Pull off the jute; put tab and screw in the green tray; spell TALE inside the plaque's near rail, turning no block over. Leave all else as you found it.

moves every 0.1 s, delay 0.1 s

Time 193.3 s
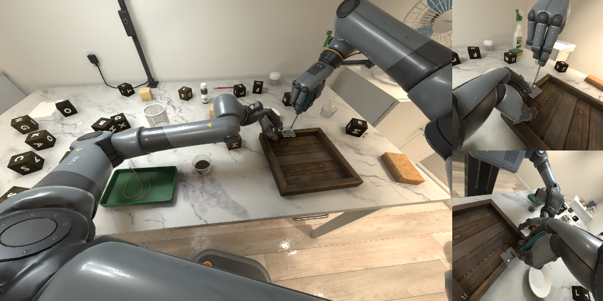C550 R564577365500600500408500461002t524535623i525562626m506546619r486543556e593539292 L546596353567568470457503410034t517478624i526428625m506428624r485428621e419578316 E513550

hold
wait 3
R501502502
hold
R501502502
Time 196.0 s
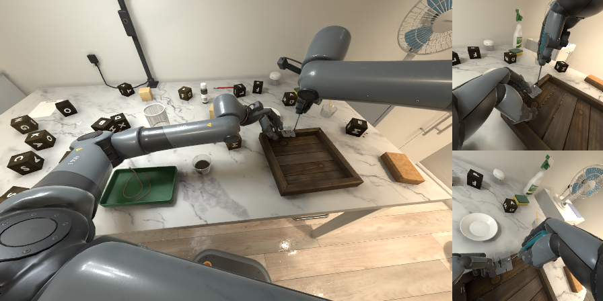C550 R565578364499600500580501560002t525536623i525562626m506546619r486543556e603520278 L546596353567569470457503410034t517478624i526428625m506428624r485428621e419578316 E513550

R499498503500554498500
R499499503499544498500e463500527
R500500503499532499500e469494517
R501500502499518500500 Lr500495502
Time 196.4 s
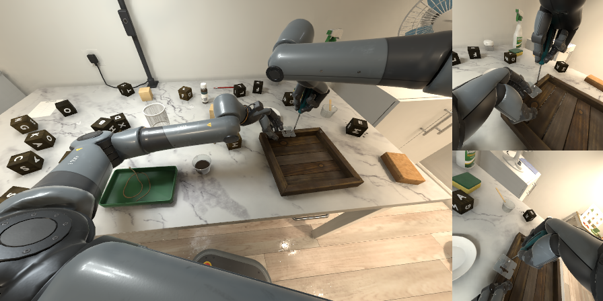C550 R565577365500600500600500498002t525536623i525562626m506546619r486543556e588519288 L546596353567568470457503410034t517478624i526428625m506428624r485428621e419578315 E513550

hold
Rt498512496i498485495m500500501
R500501501500500499500t497508497i499487495m500501501
hold
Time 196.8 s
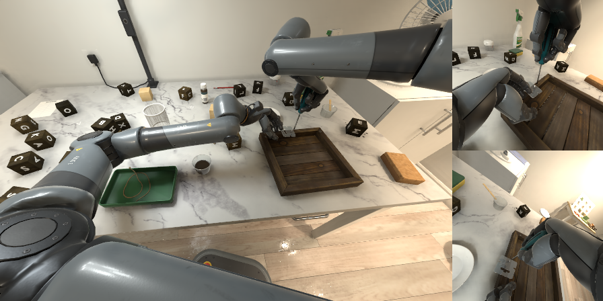C550 R565577365500600500600500492002t524535623i525562626m506546619r486543556e586519289 L546596353567569470457503410034t517478624i526428625m506428624r485428621e419578316 E513550

hold
R501501502m500502501
hold
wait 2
Re498495499
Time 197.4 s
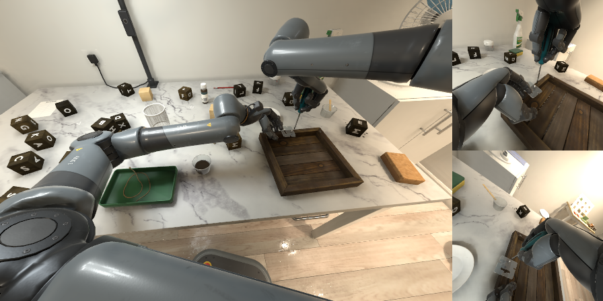C550 R565577365500600500600500492002t524535623i525562626m506546619r486543556e586519289 L546596353567568470457503410034t517478624i526428625m506428624r485428621e419578316 E513550

R500501502
R498501502e494494500
R497503502e493495500
R497502503e495497500
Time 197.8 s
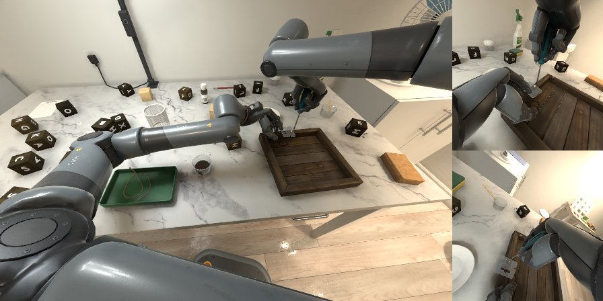C550 R564578365500600500600500492002t524535623i525562626m506546619r486543556e584516289 L546596354567569470457503410034t517478624i526428625m506428624r485428621e419578316 E513550

hold
R500502502
hold
hold
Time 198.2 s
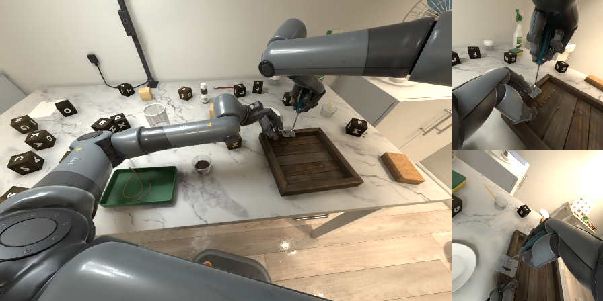C550 R564578365500600500600500492002t524535623i525562626m506546619r486543556e583516290 L546596353567569470457503410034t517478624i526428625m506428624r485428621e419578316 E513550

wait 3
R500501501
hold
R500501500
hold
R500500501
hold
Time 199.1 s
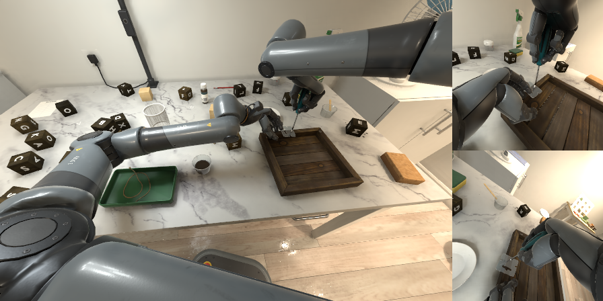C550 R563578365500600500600500492002t524535623i525562626m506546619r486543556e583516290 L546596353567569470457503410034t517478624i526428625m506428624r485428621e419578316 E513550

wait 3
Lr500494501
hold
Rt498510497i499488496
hold
hold
R501503501
R501504502 Lr500495502
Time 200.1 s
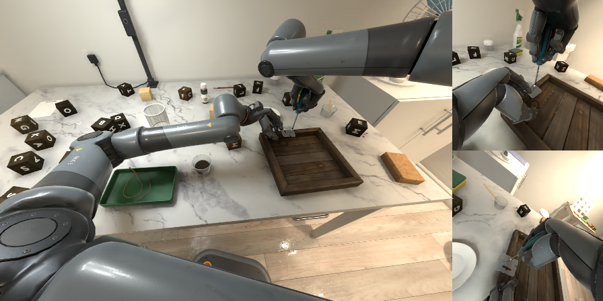C550 R563578365500600500600500492002t524535623i525562626m506546619r486543556e583516290 L546596353567568470457503410034t517478624i526428625m506428624r485427621e419578316 E513550

R501504502
R500503501
R500504501
Rt498511496i499487496m500501500
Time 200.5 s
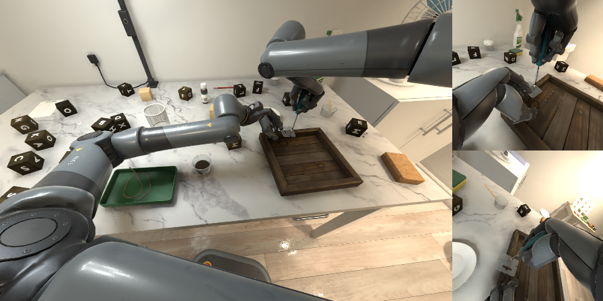C550 R563578365500600500600500492002t525535623i525562626m506546619r486543556e583516290 L546596353567568470457503410034t517478624i526428625m506428624r485427621e419578316 E513550

Rt498513495i499486495m500500501
Rt499515495i498485495m500499500
R501503501 Lr500496502
Rt498513496i499486495m500501500
